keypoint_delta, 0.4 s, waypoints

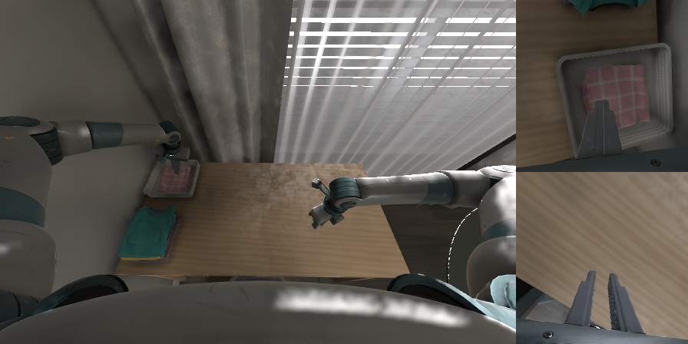R 239 678 227, 0 100 0, 91 0 42, 20. L -403 700 501, -24 97 0, -97 -24 0, 0. Base. Head 0 54. Camera 1591, 0 82 58, 100 0 0

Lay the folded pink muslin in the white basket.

R500500500500500500500500500 L498509493489498495518504498 B500500500
